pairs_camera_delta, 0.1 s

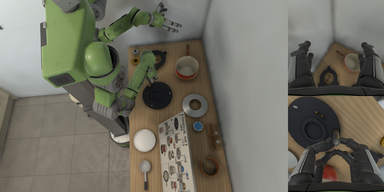R 51 -118 1331, 12 38 92, -60 -71 37, 10, tips 18 -11 145, 18 15 146, -18 6 145, -18 -3 146. L 155 -440 1128, 78 -17 61, 48 78 -40, 126, tips 18 74 147, 18 -74 147, -18 -74 147, -18 74 147. Base. Camera 2040, -11 -39 -91

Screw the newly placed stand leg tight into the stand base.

R: position x=+2 y=+9 z=-5 rotation rx=+3.0 ry=+11.4 rz=+26.8 grip=-10 thumb thumb_x=+0 thumb_y=+30 thumb_z=-18 index index_x=+0 index_y=-41 index_z=-27 middle middle_x=+0 middle_y=-38 middle_z=-30 ring ring_x=+0 ring_y=+40 ring_z=-32 | L: position x=-1 y=+0 z=+0 rotation rx=+0.0 ry=+0.1 rz=+0.0 index index_x=+0 index_y=+0 index_z=+0 | base forward=+0 left=+0 turn_left=+0.0
